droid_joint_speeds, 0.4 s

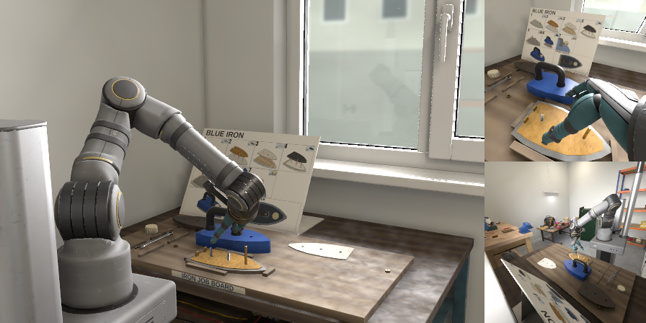R joints -28 47 -74 131 104 84 -82, 415 -85 91, 8 60 -79, 99 -15 -1, 55, tips 13 -7 104, 13 83 106, 5 36 62. Torso joints 533. Base. Camera -642 -624 498, 89 42 -19, 42 -91 -1

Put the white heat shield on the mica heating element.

[0.01, 0.00, -0.01, -0.04, -0.02, 0.00, 0.02, 0.34, 0.000, 0.006, 0.000, 0.000, -0.005, 0.001, 0.000, 0.000, 0.000, 0.000, 0.000, 0.000, 0.000]
